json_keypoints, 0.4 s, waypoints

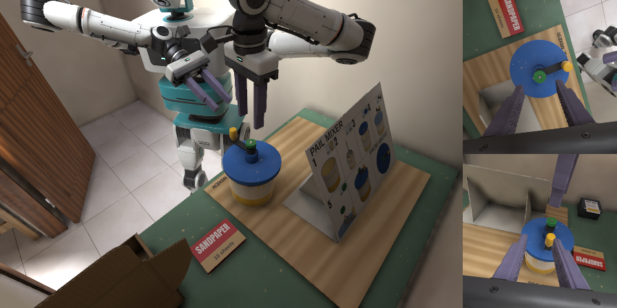R 272 205 292, 31 79 -53, 93 -37 0, 44. L 351 317 315, 0 0 -100, -62 -78 0, 56. Camera 810 449 657, -66 -28 -70, -32 94 -7
{"right": {"points": [234.7, 110.4, 355.8, 242.3, 217.0, 292.4, 302.2, 193.1, 292.3]}, "left": {"points": [351.4, 317.2, 434.8, 327.4, 287.2, 314.9, 375.0, 346.9, 314.8]}}

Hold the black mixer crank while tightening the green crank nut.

{"left": {"points": [350.9, 316.7, 445.9, 327.0, 287.0, 325.9, 374.5, 346.7, 325.9]}}
